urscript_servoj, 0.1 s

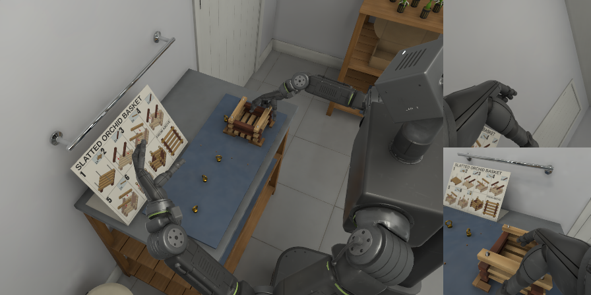R joints -18 42 21 93 79 -52 -4, 425 -433 117, 11 50 -86, 98 -19 2, 81, tips 13 -10 103, 20 89 104, 5 89 105, -9 34 55, -18 33 50. L joints 33 23 -6 100 104 -45 29, 567 116 510, -7 -99 15, -95 2 -30, 81, tips 13 10 103, 18 -89 104, 3 -89 105, -11 -90 102, -24 -88 86. Torso joints 804. Base. Camera 280 551 1195, 19 -57 -80, -95 -30 0
servoj([-0.3159, 0.7416, 0.3713, 1.6250, 1.3713, -0.9133, -0.0777]) # right
rq_move(0) # right
set_thumb([0.013, -0.010, 0.103]) # right
set_index([0.020, 0.089, 0.104]) # right
set_middle([0.005, 0.089, 0.105]) # right
set_ring([-0.009, 0.034, 0.055]) # right
set_little([-0.018, 0.033, 0.050]) # right
servoj([0.5726, 0.3933, -0.1029, 1.7397, 1.8115, -0.7798, 0.5074]) # left
rq_move(0) # left
set_thumb([0.013, 0.010, 0.103]) # left
set_index([0.018, -0.089, 0.104]) # left
set_middle([0.003, -0.089, 0.105]) # left
set_ring([-0.011, -0.090, 0.102]) # left
set_little([-0.024, -0.088, 0.086]) # left
set_torso([0.804])
set_base([0.000, 0.000, 0.0000])

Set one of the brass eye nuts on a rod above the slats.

servoj([-0.3145, 0.7613, 0.3734, 1.6593, 1.3635, -0.9303, -0.0465]) # right
rq_move(14) # right
set_thumb([0.013, 0.000, 0.104]) # right
set_index([0.020, 0.083, 0.105]) # right
set_middle([0.005, 0.082, 0.105]) # right
